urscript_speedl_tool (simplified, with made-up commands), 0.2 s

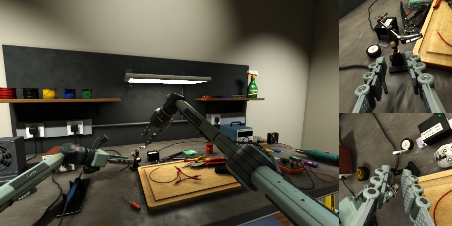R -110 199 681, -56 75 35, 76 63 -16, 22. L -196 288 650, 64 39 67, 73 -1 -69, 33. Camera 343, 0 11 99, 100 0 0

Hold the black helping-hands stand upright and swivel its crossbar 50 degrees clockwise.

right: speedl(in_tool([-0.003, 0.007, 0.079, 0.00, 0.00, 0.00]), a=5)
right: rq_move(208)
left: speedl(in_tool([-0.006, 0.004, 0.123, -0.05, -0.01, 0.01]), a=5)
left: rq_move(183)
